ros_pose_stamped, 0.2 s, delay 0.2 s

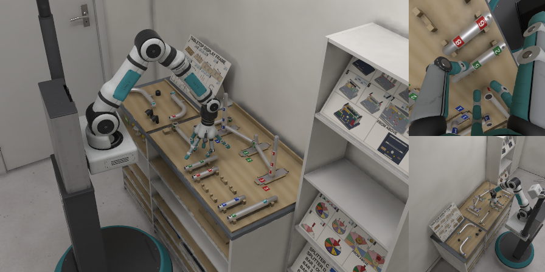R 493 -28 99, -14 -2 -99, -13 99 0, 59, tips 0 -38 146, 113 -37 129, 22 31 146, -22 31 147, -113 -37 129. Base. Camera -228 -1590 1488, 34 72 -60, 91 -42 1
pose: {position: {x: 0.4929, y: -0.0281, z: 0.0989}, orientation: {x: 0.065, y: -0.995, z: 0.004, w: 0.070}}
gripper: {position: 0.0592}
thumb: {thumb_x: 0.0000, thumb_y: -0.0376, thumb_z: 0.1465}
index: {index_x: 0.1129, index_y: -0.0366, index_z: 0.1292}
middle: {middle_x: 0.0218, middle_y: 0.0306, middle_z: 0.1464}
ring: {ring_x: -0.0219, ring_y: 0.0307, ring_z: 0.1469}
little: {little_x: -0.1130, little_y: -0.0369, little_z: 0.1290}
base: {forward: 0.0000, left: 0.0000, turn_left: 0.000}

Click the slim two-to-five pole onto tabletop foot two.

pose: {position: {x: 0.4872, y: -0.0316, z: 0.0859}, orientation: {x: 0.061, y: -0.995, z: 0.002, w: 0.080}}
gripper: {position: 0.0597}
thumb: {thumb_x: 0.0000, thumb_y: -0.0379, thumb_z: 0.1463}
index: {index_x: 0.1122, index_y: -0.0366, index_z: 0.1298}
middle: {middle_x: 0.0220, middle_y: 0.0307, middle_z: 0.1468}
ring: {ring_x: -0.0220, ring_y: 0.0307, ring_z: 0.1468}
little: {little_x: -0.1135, little_y: -0.0367, little_z: 0.1285}
